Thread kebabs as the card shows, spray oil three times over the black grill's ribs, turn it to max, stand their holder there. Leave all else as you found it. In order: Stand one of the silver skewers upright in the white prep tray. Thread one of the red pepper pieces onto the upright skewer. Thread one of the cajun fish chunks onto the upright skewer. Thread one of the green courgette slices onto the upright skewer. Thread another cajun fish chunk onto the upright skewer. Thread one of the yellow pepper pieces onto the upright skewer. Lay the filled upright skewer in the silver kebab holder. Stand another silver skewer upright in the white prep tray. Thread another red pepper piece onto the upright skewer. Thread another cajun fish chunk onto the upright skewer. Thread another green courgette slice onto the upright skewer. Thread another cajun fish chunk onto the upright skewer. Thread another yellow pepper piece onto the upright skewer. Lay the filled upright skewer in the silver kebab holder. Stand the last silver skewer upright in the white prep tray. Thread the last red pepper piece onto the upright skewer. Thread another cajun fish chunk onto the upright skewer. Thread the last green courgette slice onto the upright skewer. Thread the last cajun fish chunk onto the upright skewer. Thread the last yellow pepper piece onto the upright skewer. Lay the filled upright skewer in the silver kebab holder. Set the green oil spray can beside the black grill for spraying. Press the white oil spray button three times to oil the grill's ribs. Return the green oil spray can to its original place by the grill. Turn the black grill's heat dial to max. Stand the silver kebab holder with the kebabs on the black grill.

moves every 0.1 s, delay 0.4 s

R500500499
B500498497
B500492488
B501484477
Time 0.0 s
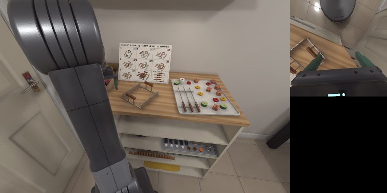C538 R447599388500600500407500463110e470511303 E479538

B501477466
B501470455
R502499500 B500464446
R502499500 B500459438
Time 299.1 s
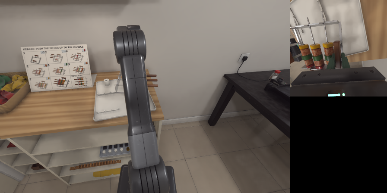C540 R485602438500599484501516599017e484534354 E502540

B492447426
B492450429
B493453434
B494458441
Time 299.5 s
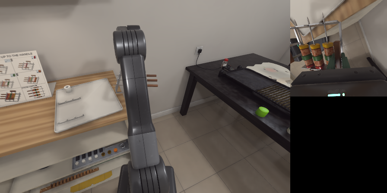C540 R485602438500599484501516599017e483534354 E502540

B495464449
B496470459
R499497498498501499500 B497477469
B498485479
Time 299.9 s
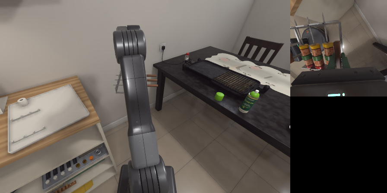C540 R485602438499599484501516599017e484534354 E502540

R498497498 B499493489
B503499495
B509502493
B516504487
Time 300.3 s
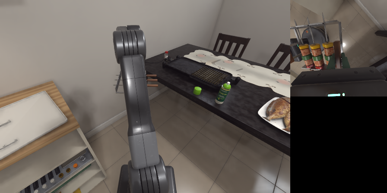C540 R485602438500599484502516599017e486534355 E502540

B524505480
R501497499497500501500 B532506473
B538507467
B544508461
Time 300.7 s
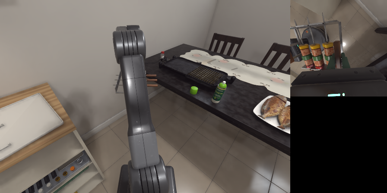C540 R485602438500599484502516599017e488534354 E502540

B550509456
B555510452
B560510448
B563510445
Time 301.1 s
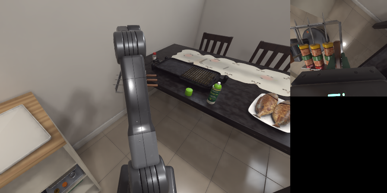C540 R485602438500599484502516599017e488534353 E502540

R501497498 B566511443
R501497497 B568511441
B568511440
B568511440
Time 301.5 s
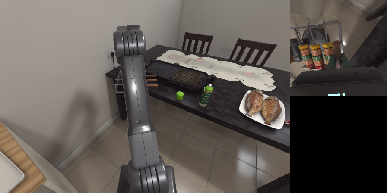C540 R485602438500599484502516599017e487534352 E502540

B568511440
B566511442
B563511445
B560510448
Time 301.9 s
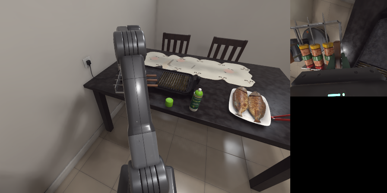C540 R485602438500599484502516599017e487534351 E502540

B556509451
B551509455
B545508460
B539507466
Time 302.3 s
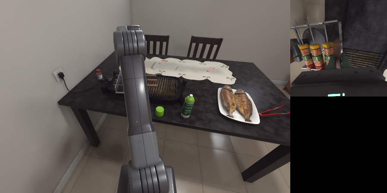C540 R485602438500599484502516599017e488534351 E502540

B532506472
B525505478
B517504485
B510503491
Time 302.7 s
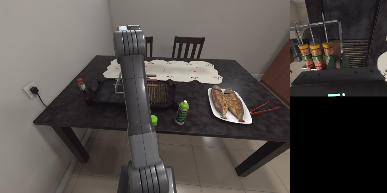C540 R485602438500599484502516599017e488534352 E502540

hold
hold
hold
hold
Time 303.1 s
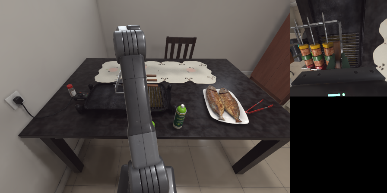C540 R485602437500599484502516599017e488534354 E502540

R504501502
R508506504
R512511507
R515515509498499500500
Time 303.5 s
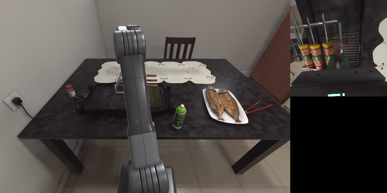C540 R485602438500599484502516599017e488534355 E502540

R520520512
R523525514
R526528516497499500500
R526529517
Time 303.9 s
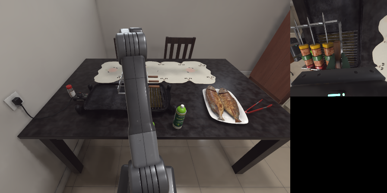C540 R489607441500599484502516599017e489536358 E502540

R524528515
R520525512498500500500
R513523506
R505521501
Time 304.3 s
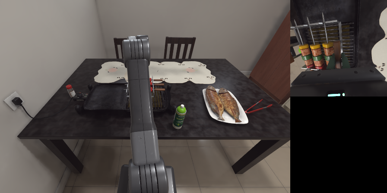C540 R499619449500599483500517599017e493543366 E502540

R501516499
R500511498
R500507498
R500504497
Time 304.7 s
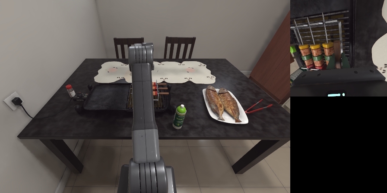C540 R506632454500599484499516599017e496552373 E502540

R500503498499500500500
R500502499501500500500
R500500500503500500500
R500498500505499500500
